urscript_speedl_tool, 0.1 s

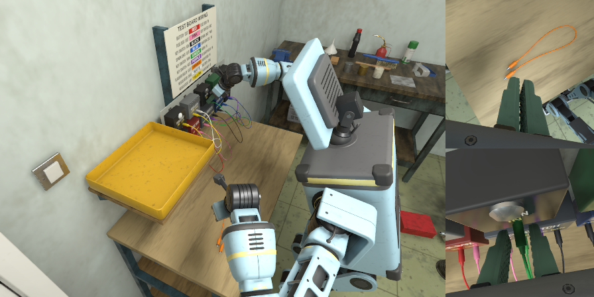R -60 687 1146, -54 80 26, 43 0 90, 22. L 15 705 486, -17 90 41, 92 0 39, 4. Base. Camera 981, 0 66 75, 100 -1 0

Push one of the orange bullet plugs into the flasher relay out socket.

speedl(in_tool([-0.023, 0.003, -0.065, 0.00, 0.00, 0.00]), a=5) # right
rq_move(204) # right
speedl(in_tool([0.000, 0.000, 0.000, 0.00, 0.00, 0.00]), a=5) # left
rq_move(239) # left
set_base([0.000, 0.000, 0.00])
